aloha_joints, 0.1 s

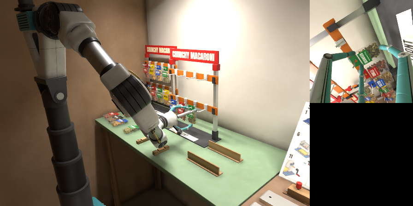R joints -3 56 -50 87 -88 -52 26, 538 -371 135, 100 -7 -6, 3 86 -51, 74, tips 0 -29 200, 61 36 200, -26 16 200. Torso joints 529. Base. Camera -374 -1014 572, 67 67 -32, 69 -72 -6
[-0.052, 0.986, -0.871, 1.521, -1.528, -0.903, 0.461, 0.42, 0.000, -0.029, 0.200, 0.061, 0.036, 0.200, -0.026, 0.016, 0.200, 0.529, 0.000, 0.000, 0.000]

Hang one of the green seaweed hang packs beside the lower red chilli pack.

[-0.052, 0.986, -0.872, 1.523, -1.526, -0.903, 0.460, 0.44, 0.000, -0.035, 0.200, 0.066, 0.039, 0.200, -0.032, 0.019, 0.200, 0.529, 0.000, 0.000, 0.000]
